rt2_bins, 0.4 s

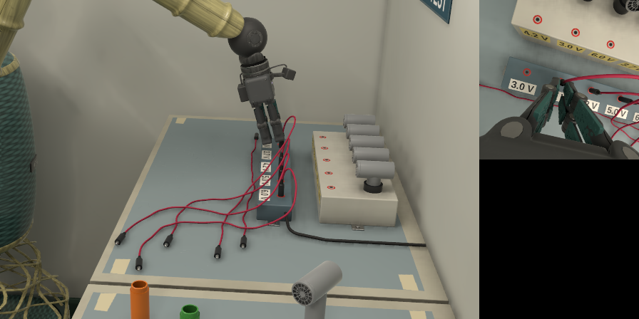R 785 -137 88, 28 -2 -96, -9 -100 0, 10. Camera 644 -1654 627, 4 93 -37, 100 -3 3

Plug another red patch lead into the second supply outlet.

0 128 128 112 128 128 128 254
